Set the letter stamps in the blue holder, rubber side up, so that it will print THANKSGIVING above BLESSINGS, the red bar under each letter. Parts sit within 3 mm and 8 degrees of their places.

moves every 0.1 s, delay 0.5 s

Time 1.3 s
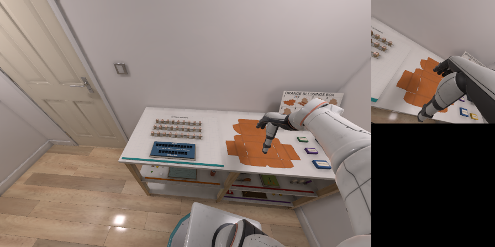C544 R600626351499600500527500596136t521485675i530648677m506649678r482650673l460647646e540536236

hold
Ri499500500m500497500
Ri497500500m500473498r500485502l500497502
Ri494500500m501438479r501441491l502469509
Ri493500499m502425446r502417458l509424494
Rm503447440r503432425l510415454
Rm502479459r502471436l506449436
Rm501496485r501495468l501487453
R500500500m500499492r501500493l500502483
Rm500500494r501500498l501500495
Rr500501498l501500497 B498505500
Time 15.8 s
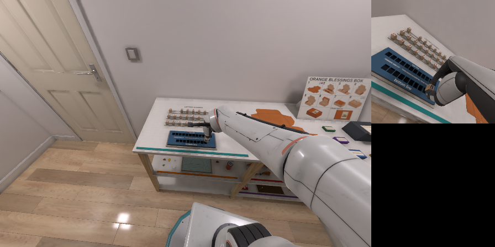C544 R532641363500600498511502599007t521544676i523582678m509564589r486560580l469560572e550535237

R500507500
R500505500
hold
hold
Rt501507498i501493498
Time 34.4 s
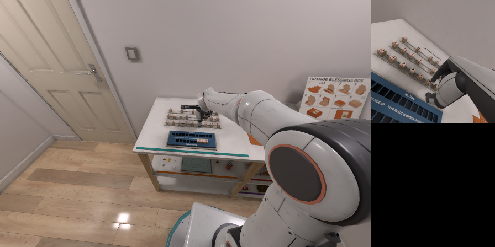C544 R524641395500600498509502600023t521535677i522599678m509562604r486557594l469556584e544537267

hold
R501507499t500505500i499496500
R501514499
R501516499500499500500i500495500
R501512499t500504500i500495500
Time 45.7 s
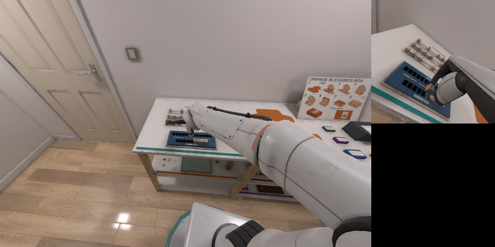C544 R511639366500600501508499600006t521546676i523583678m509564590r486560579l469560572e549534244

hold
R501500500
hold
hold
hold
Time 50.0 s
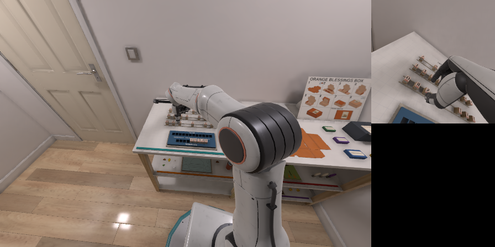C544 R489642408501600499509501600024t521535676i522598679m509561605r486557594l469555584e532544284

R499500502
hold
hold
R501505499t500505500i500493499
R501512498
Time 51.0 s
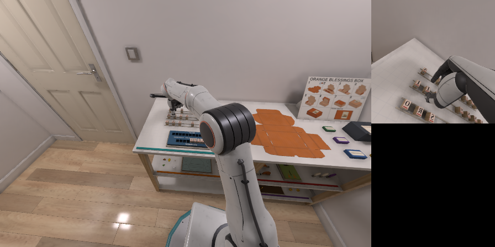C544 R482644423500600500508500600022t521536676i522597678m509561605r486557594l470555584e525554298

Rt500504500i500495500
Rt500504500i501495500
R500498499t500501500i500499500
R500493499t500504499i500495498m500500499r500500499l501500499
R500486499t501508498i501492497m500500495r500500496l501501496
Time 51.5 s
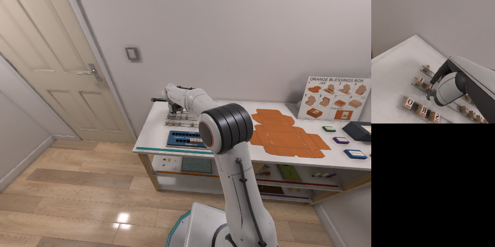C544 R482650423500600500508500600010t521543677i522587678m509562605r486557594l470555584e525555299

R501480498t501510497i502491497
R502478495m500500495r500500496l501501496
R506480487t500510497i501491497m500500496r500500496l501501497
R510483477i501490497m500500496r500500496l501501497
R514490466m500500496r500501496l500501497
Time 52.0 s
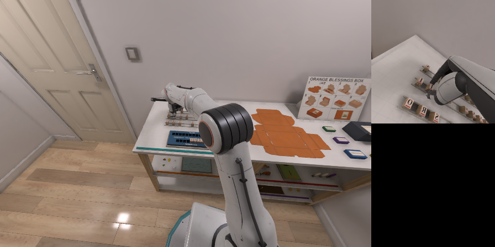C544 R482650423500600500508500600006t522545677i522584678m509562605r486557594l470555584e525555299

R516495460t501510498m500500496r499501496l500500497
R517497457m500500496r499501496l500501497
R518498456m500500496r499501496l500501497
R518499456m500501496
R518500457m500501497r500502498l500501498
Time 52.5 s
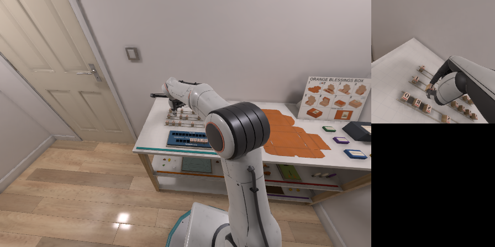C544 R485639416500600501508499600005t521546676i523583678m509562597r486557586l470557578e528550293

R517499458
R517499458
R517499458m500501499r499502499
R517500461
R514500468
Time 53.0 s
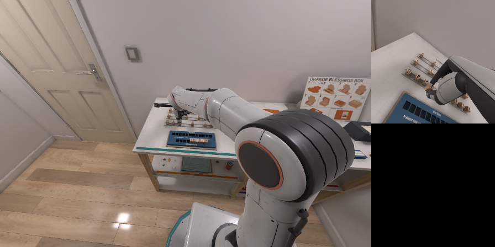C544 R494639393500600502508498600006t521546677i523584678m509563591r486558581l469559573e536539273

R511500475
R508501482
R506503487
R503503492
hold
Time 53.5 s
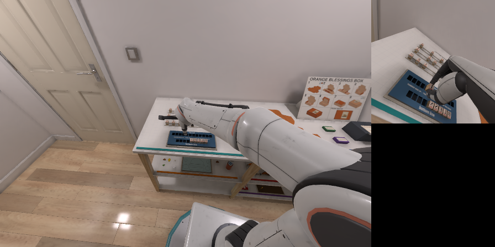C544 R503639372500600502508498600006t521546677i523584678m509564589r485561579l469560572e545535253

hold
R501499500
R501500500
R501505500499502500500
R501510501498504500500
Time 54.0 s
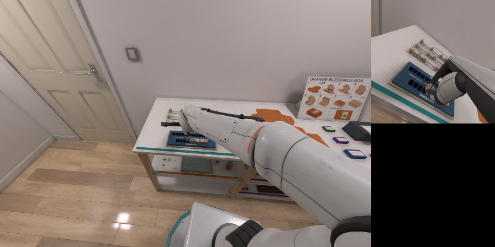C544 R506640364500600501508499600006t521546677i523584678m509564589r485561579l469560572e549534245

R501512501t502510497i501491497
R501510500
R501508499
R500507499
R500508499
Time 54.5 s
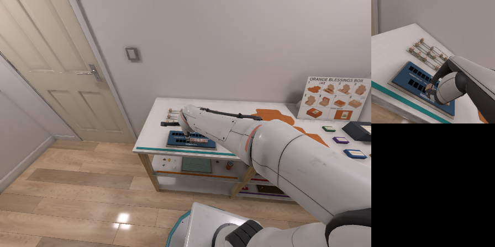C544 R506642365500600499510501599006t521546677i523584678m509564589r485561579l469560572e548534246

R501509500
R501506500
hold
hold
Rt501508498i501493498
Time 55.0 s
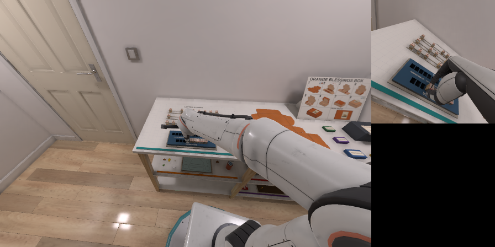C544 R506647365500600498512502599006t522547676i522584678m509564589r485561579l469560572e547534250

R501498499t500503499i500498499
Rt500499500i500501500
Rt500499500i500501500
R501499500t500498500i500501500
R501497500t501500500i500499500
R500491499t500497500i499503500
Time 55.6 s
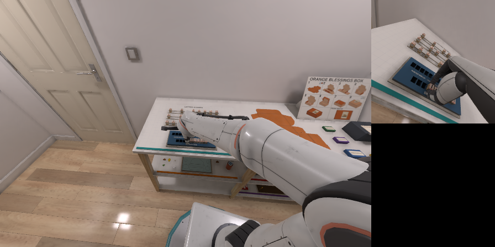C544 R506649365500600498512502599007t522546676i522584678m509564589r485561579l469560572e546534251

R501484500t500492500i499510500m500497504r500500504l501498504
R506482506t499491500i499511500m500499505r500498505l500498504
R512485513t500494500m500499510r501497510l500497508
R519491521t500498500i500503500m500499507l500499505
R525496528500499500500i500501500m499500504r500500505l501500504
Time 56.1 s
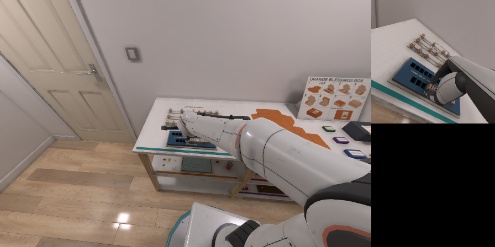C544 R506648365500600498512502599010t522544676i522585678m509564589r485561579l469560572e546534251

R529500533m499500503r500500503l501500502
R531500536m500500503r500500503l501500502
R532499538501500500500m500500503l500500502
R532499537502499500500m500500503r500499502l500500502
R532499536m500500503
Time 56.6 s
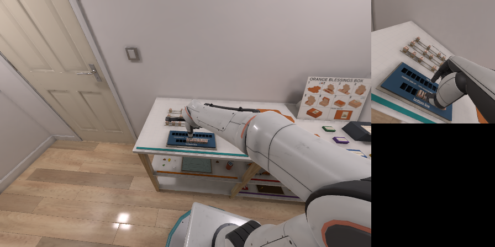C544 R511641372500600498511502599023t521535676i521597678m510562599r486558590l469556580e547534251

R533499537m500500503l501499501
R532499536l501499501
R532500536502499499500
R530499534
R527500531
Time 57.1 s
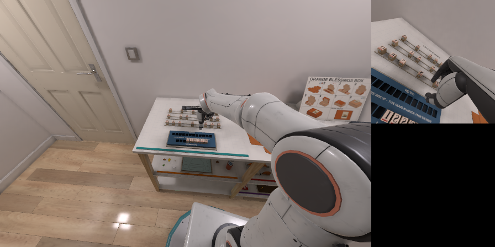C544 R528641392500600498509502600023t521535676i521598678m509561603r486557594l469556584e545536264

R521502524
R514504516
R507502507502500500500
hold
hold
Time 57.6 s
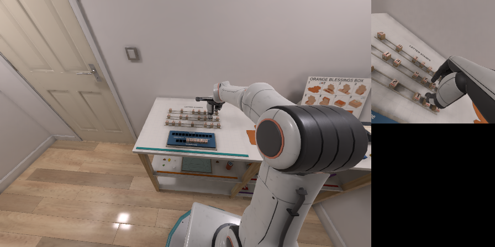C544 R544641411500600499508501600023t521535676i521598678m509561605r486557594l470555585e547541280

R500499499500500500500
hold
hold
R500506499t500503500i500497500
R500513499t500505500i500495500
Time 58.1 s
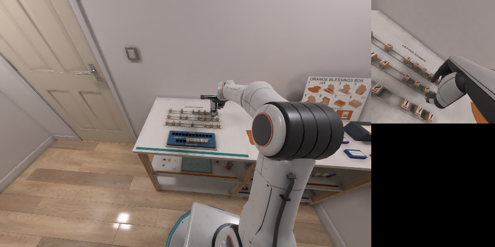C544 R549643418500600500508500600023t521535676i521598678m509561605r486557594l470555585e549544287

R500516499i500495500
R501513499t500504500i500495500
R501508498t500504500i500495500
R501505498t500504500i500494500
R500502499t500504500i500494500
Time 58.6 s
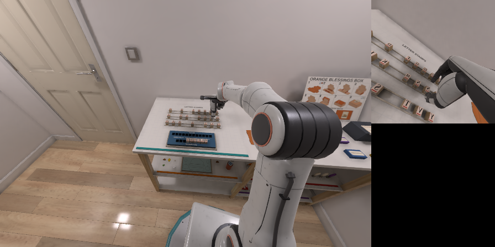C544 R549644418500600500508500600021t521537676i522597678m509561605r486557594l470555585e549544287

Rt500504500i501494500
Rt500504500i501494500
R501498499t499500500i500498500
R501493499t500503499i500495498m500500499r500501498l500500499
R500486499t501508498i501492497m500500496r500500496l500500496
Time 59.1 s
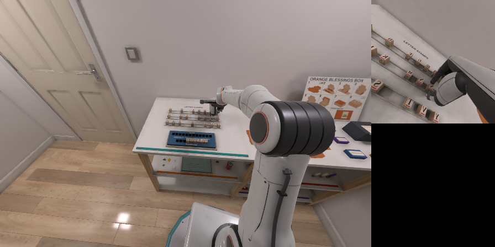C544 R549650418500600500508500600010t522543676i522588678m509561605r486557594l470555585e549545289

R500480498t501511497i501491497m500500495r500500496l501500496
R498478496m500500495r500500496l501501496
R491480489t501511497i501491497m500500495r500500496l501501496
R483484481m500500496r500500496
R476490473m500500496r499501496l500501497
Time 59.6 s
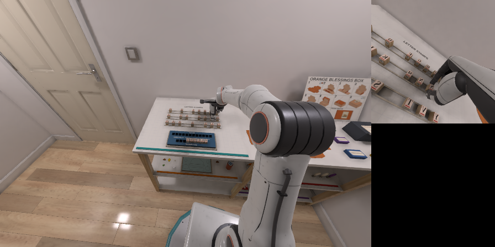C544 R549649418500600500508500600006t521545677i522583678m509562605r486557593l470556584e549545289

R472495468m500500496r499501496l500501497
R471498467
R470499467m500500496r500501496l500501497
R470499467
R470500466m500501497r500502498l500501498
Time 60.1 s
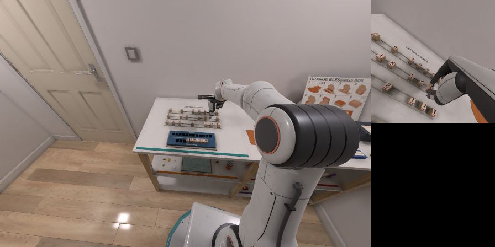C544 R543639412500600500508500600005t521546676i522583678m509562597r487557586l470557577e548542282

R470499466
R470499466m500502498r499502499l500501499
R471499467
R470500467
R471500469
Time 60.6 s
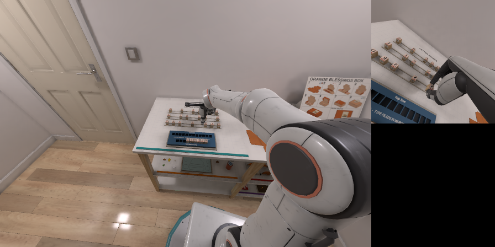C544 R528639395500600501508499600005t521546676i522583678m510562591r486558581l469559573e545537268

R473500470
R477499475
R482500480
R487502485
R491503489
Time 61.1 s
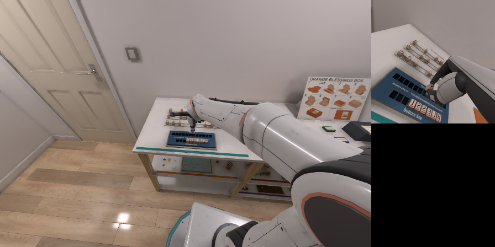C544 R511639377501600501508499600006t521546676i522583678m510565589r485560580l469560572e546535255

R495502494500500501500
hold
hold
hold
R501505500499501500500
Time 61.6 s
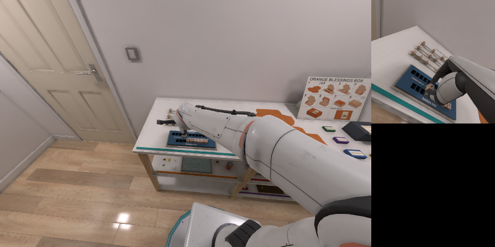C544 R501639366501600500508500600006t521546676i522583678m510565589r485560580l469560572e547534249

R501511500498502500500
R501513500499502501500
R501511500
R501508499
R501506500
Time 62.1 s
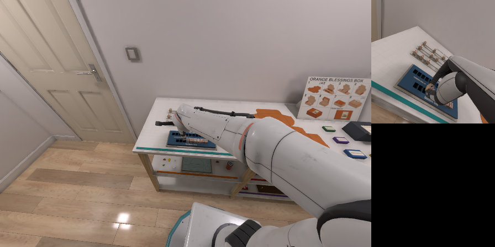C544 R500640365500600500508500600006t521546676i522583678m510565589r485560580l469560572e548534248

R501507500
R501509499
R500506499
hold
hold
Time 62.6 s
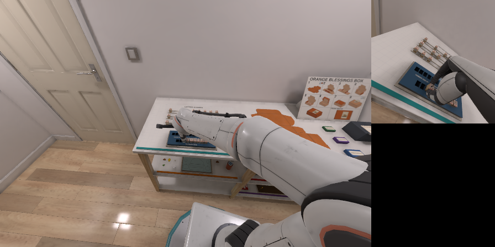C544 R500646365499600499511501599006t521546676i522584678m510565589r485560580l469560572e546535251

hold
Rt501505499i501495499
R501498499t500499500i500499500
Ri500501500
Rt500498500i500501500
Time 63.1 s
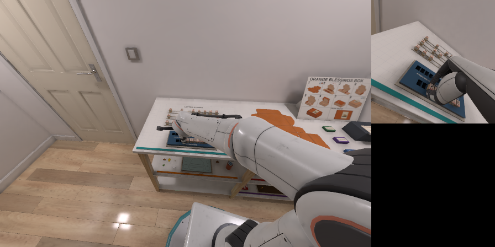C544 R500649365499600499511501599006t521546676i522583678m510565589r485560580l469560572e545535253

R501499500t500498500i500502500
R501497500t500501500i500499500
R501491499t500496500i499506500m500499502r500499501l500499501
R502485500t500491500i499512500m500497505r500500505l501498505
R505482506t500492500m500496508r500499505l501498504
R509484514m499499509r500498510l501498507
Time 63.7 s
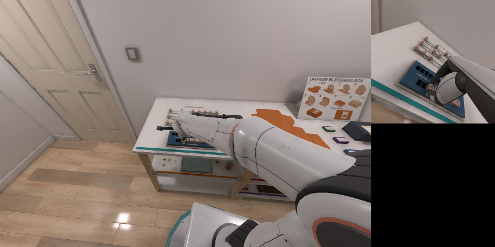C544 R500649365499600499511501599010t521544677i522585678m510565589r485560580l469560572e545535253

R514490525m499500506r500498507l500500505
R519496533500499499500r500499507l500501504
R523499539m500500503r500500503l501500502
R525500541m500500503r500500502l501499502
R526500543m500500503
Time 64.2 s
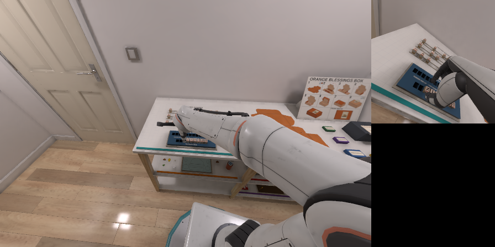C544 R501643367499600499511501599022t521536677i522597678m510561596r486559585l469557577e546534251

R526499544m500501503l500499501
R526499544502500500500l501499501
R525499543m500501502l501499501
R526499544l501500501
R526499544l500500501
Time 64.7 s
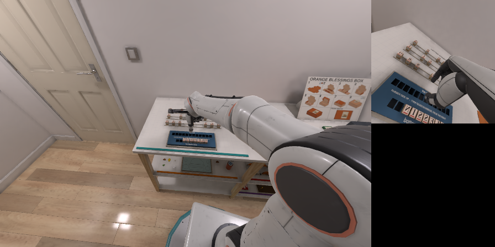C544 R512641387500600498509502600023t521535677i522598678m509561602r486557593l469557583e543536262

R526499544
R525499543502500499500
R523499539
R521500535502500500500
R516501527
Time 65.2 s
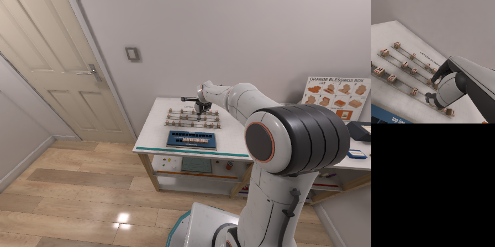C544 R524641408499600498509502600023t521535677i522598678m509562605r486557594l470556584e543541280

R511504518
R505502508
hold
R500498499
hold
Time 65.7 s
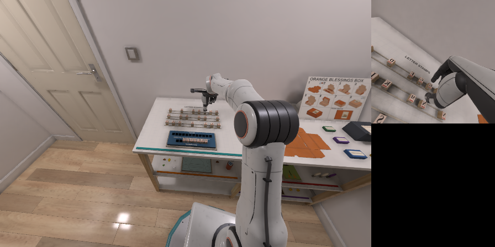C544 R537641432500600499508501600023t521535677i522598678m509562605r486557594l469556585e545551298

R501500499t501503500i500496499
R500506499500499500500t500505500i500493500
R500512499
R500515499t500504500i500495500
R501512499t500504500i500493500
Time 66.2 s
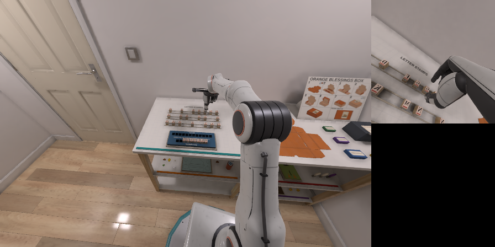C544 R539643436500600500509500600023t521535677i522598678m509562605r486557594l469556585e546554302

R501509498t500504500i500494500
R501505499t500504500i501494500
R500502499t500504500i501493500
Rt500504500i501494500
Rt500502499i500497498
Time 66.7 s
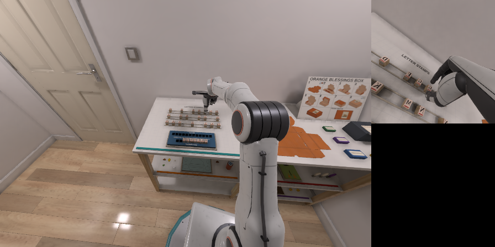C544 R539647436500600500508500600015t521540677i522591678m509562605r486557594l469556585e546555303

R501498499t501506498i501493497m500500497r500500498l501500498
R501493499t501510497i501490496m500499495r500500496l501501496
R501486499m500500495r500500496
R500480498t501510497m500500495r500500496l501501496
R498478496m500500496r500500496l501501497
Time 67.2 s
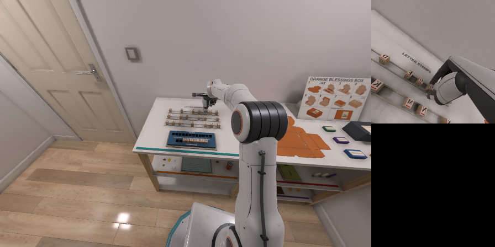C544 R539650436500600500508500600007t521545677i523583679m509562605r486557594l469556585e546555304

R493480487m500500496r500501496l501501497
R487483478t501510498m500500496r500501496l500501497
R481490469m500500496r500501496l500501497
R478495463m500500496r500501496l500501497
R477498461m500500496r500501496l500501497
